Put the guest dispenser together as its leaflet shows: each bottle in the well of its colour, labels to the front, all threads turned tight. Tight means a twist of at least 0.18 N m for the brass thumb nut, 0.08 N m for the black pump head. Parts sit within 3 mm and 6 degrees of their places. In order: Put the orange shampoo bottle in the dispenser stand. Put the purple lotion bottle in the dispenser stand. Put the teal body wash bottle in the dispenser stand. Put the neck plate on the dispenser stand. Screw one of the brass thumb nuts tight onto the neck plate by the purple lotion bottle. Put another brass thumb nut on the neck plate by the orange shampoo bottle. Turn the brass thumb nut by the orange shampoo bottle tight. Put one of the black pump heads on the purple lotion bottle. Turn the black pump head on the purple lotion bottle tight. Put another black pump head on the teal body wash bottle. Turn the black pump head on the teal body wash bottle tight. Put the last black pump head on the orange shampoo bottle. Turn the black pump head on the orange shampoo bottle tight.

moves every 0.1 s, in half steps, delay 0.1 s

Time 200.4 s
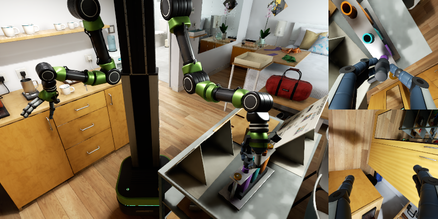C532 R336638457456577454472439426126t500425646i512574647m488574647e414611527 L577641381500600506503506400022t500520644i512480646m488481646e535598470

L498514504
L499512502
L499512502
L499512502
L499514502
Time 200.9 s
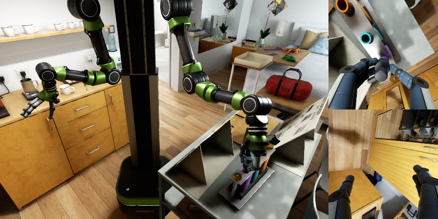C532 R336638457456577454472439426126t500425646i512574647m488574647e414611527 L577644382500600506503506400022t500520644i512480646m488481646e535598471

L499514502
hold
hold
hold
L498502504500544500500
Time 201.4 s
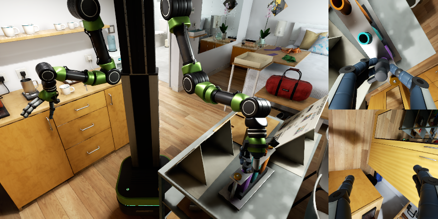C532 R336638457456577454472439426126t500425646i512574647m488574647e414611527 L577646382500600506503506400022t500520644i512480646m488481646e535598471

L498502504500590500500
L498502504500626500500
L496502503500640500500
L496502503499646502500
L498502504499648502500
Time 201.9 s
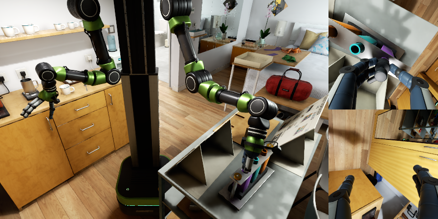C532 R336638457456577454472439426126t500425646i512574647m488574647e414611527 L577647382505600506442507419022t500520644i512480646m488481646e540593466

L498502504500650504500
L497502505500642504500t500488496i500511496m500511496
L498500504499604511500t500496499i500504499m500504499
L498498504499554515500t500501500i500499500m500499500
L501498503500478513500t500502500i500498500m500498500
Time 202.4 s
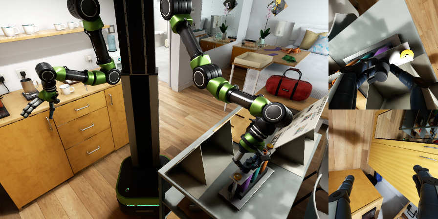C532 R336638457456577454472439426126t500425646i512574647m488574647e414611527 L577647382505600500400505494023t500521645i512480646m488481646e547583456

L501498503500414509500t500503500i500497500m500496500
L500498504500370504500i500496500
L498496504499348502500t500502500m500497500
L496496503497342501500i500498500
L495496502497338501500
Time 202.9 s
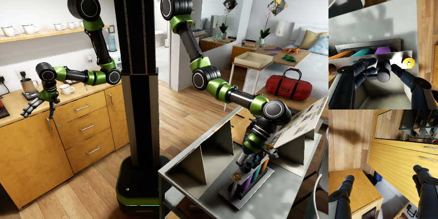C532 R336638457455577454472439426126t500425646i512574647m488574647e414611527 L577647382501600501424502435032t500525645i512476646m488476646e542593466

L496498500496338498500t500500499
L498498499496346498500t500497500i500504500m500503500
L497496496496390498500t500501501m500503501
L498496499496446500500t500502501i500505500m500503501
L497496501498524499500m500504500
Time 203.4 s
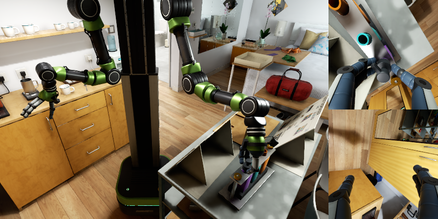C532 R336638457456577454472439426126t500425646i512574647m488574647e414611527 L577647382500600501511501401030t500525645i512478646m488478646e533600474

L498500504498588499500t500492498i500504499m500504499
L499498502498630499500t500497500i500502500m500502500
L500498500497650501500t500496500i500501500
L500496500499658502500t500495498i500506498m500506498
L497496501498662504500t500492498i500507498m500507498
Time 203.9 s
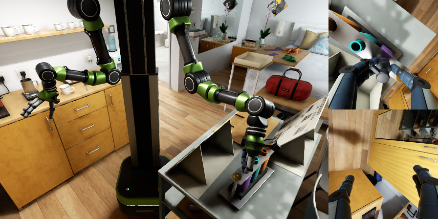C532 R336638457456577454472439426126t500425646i512574647m488574647e414611527 L577647382501600501459502409026t500524645i512481646m488481647e538597471

L497496501498662504500t500498499i500502499m500502499
L495494502500646504500t500502500i500498500m500498500
L495494502500566504500t500503500i500496500m500496500
L495496502501470503500t500504500i500495500m500495500
L497498505501394503500
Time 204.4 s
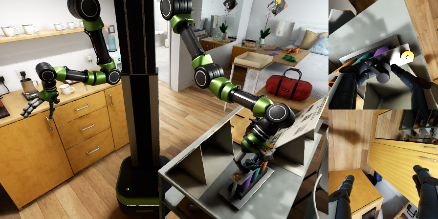C532 R336638457456577454472439426126t500425646i512574647m488574647e414611527 L577647382501600500402501482029t500525645i512479646m488479646e547585458

L497498505499358502500t500501500i500496500m500496500
L498496504497344501500
L496496500497340501500
L496496500498338499500t500500501
L496496498496346498500t500497501i500503501m500503501
